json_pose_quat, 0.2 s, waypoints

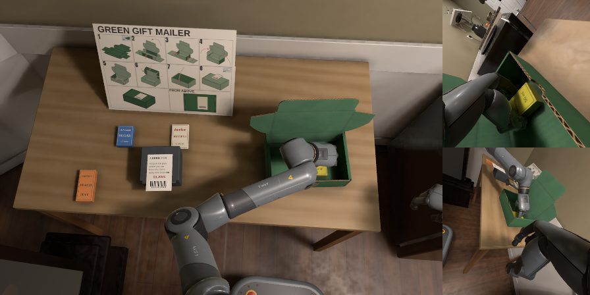R 414 -291 147, -1 0 -100, 57 82 0, 23, tips 17 19 124, 26 74 125, 6 44 74, -13 40 67. L 572 -24 23, 30 4 -95, -13 99 0, 28, tips 17 -16 123, 26 -77 125, 6 -45 64, -14 -43 56. Base. Camera 145 216 1213, 34 5 -94, 12 -99 -2
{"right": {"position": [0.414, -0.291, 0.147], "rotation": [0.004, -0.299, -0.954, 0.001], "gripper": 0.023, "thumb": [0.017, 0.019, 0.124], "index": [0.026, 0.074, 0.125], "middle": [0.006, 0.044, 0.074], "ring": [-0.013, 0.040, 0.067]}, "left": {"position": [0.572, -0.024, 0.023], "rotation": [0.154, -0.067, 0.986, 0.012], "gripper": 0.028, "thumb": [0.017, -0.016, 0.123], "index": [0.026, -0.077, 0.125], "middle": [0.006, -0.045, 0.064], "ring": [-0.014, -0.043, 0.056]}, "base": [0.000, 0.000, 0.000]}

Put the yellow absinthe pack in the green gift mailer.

{"right": {"position": [0.414, -0.291, 0.146], "rotation": [0.005, -0.294, -0.956, 0.001], "thumb": [0.016, 0.018, 0.124], "index": [0.026, 0.073, 0.125]}, "left": {"position": [0.571, -0.023, 0.024], "gripper": 0.014, "thumb": [0.018, -0.023, 0.122], "index": [0.025, -0.070, 0.124]}, "base": [0.000, 0.000, -0.001]}
